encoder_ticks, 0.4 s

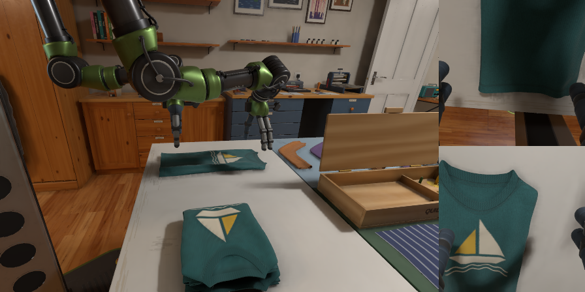R joints 15 13 85 37 -93 98, 551 -287 102, -2 -5 -100, -34 -94 5, 121, tips 0 -69 148, 12 69 148, -12 69 148. L joints -37 2 97 40 -94 100, 358 -79 101, 0 0 -100, -54 -84 0, 121, tips 0 69 148, 12 -70 148, -12 -69 148. Torso joints 738. Base. Camera -39 -719 362, 64 67 -37, 73 -68 3
2218,2194,3011,2466,991,3165,121,0,-69,148,12,69,148,-12,69,148,1622,2073,3153,2501,977,3181,121,0,69,148,12,-70,148,-12,-69,148,738,0,0,2048

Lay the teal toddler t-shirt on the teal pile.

2188,2202,3016,2401,884,3025,115,0,-66,146,12,66,147,-12,66,146,1635,2081,3144,2501,977,3183,116,0,67,146,12,-66,147,-12,-67,146,738,0,0,2048
